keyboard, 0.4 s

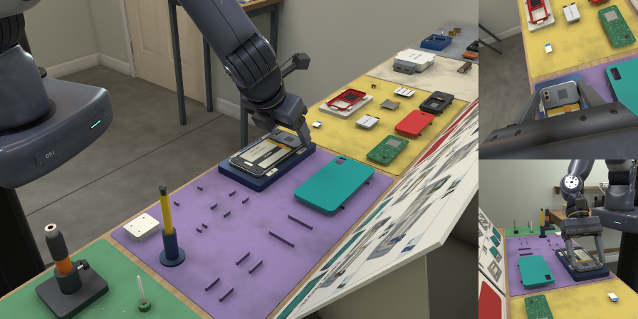R 94 409 718, 36 83 43, 76 1 -65, 77. Base. Camera 449, -1 55 83, 100 1 0

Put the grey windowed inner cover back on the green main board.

> r5
